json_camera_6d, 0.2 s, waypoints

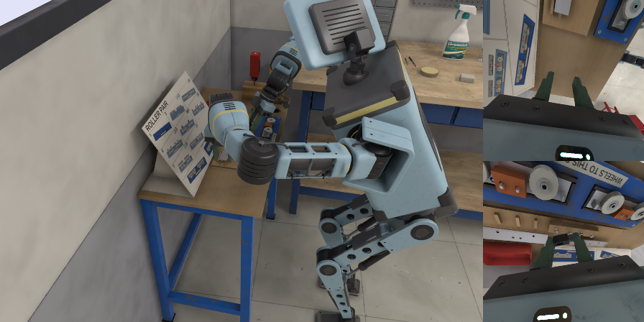R 42 -149 1640, -47 78 42, 30 58 -75, 36. L -63 -12 1391, -1 79 61, 98 13 -16, 37. Base. Camera 951, 1 -79 -61
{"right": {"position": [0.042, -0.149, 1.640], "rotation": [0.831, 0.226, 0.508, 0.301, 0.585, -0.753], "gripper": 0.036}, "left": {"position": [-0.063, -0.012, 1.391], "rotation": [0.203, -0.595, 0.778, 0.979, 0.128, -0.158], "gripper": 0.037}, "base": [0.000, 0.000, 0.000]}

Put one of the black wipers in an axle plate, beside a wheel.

{"right": {"position": [0.047, -0.119, 1.600], "rotation": [0.737, 0.103, 0.668, 0.531, 0.523, -0.667], "gripper": 0.029}, "left": {"position": [-0.063, -0.012, 1.392], "rotation": [0.211, -0.596, 0.775, 0.978, 0.134, -0.163], "gripper": 0.037}, "base": [0.000, 0.000, 0.000]}
